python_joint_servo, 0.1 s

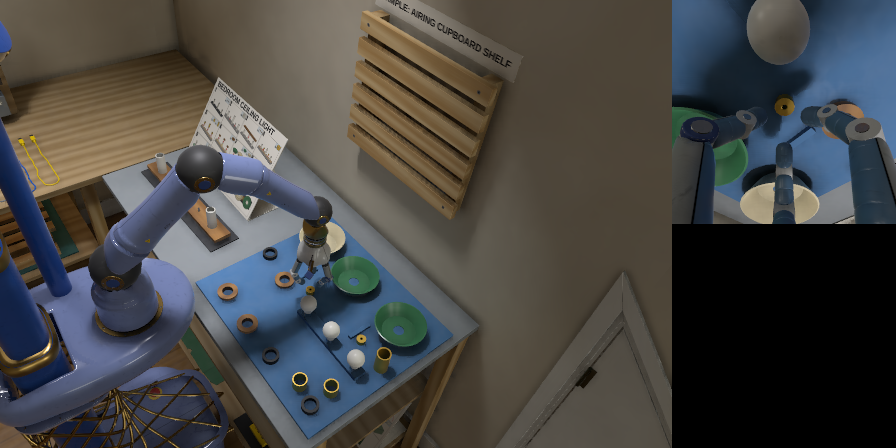R joints 26 33 10 100 -8 48 -120, 511 -145 76, 0 0 -100, -31 95 0, 38, tips 0 -27 146, 23 13 146, -23 14 146. Torso joints 516. Base. Camera -52 -881 1200, 46 54 -70, 81 -58 8
arm.servo_j([0.448, 0.574, 0.181, 1.751, -0.135, 0.831, -2.092])
arm.gripper.move(0.038)
arm.move_thumb(0.000, -0.027, 0.146)
arm.move_index(0.023, 0.013, 0.146)
arm.move_middle(-0.023, 0.014, 0.146)
torso.move(0.516)
base.move(0.000, 0.000, 0.000)

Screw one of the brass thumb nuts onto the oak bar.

arm.servo_j([0.446, 0.580, 0.179, 1.753, -0.136, 0.822, -2.089])
arm.move_index(0.023, 0.014, 0.146)
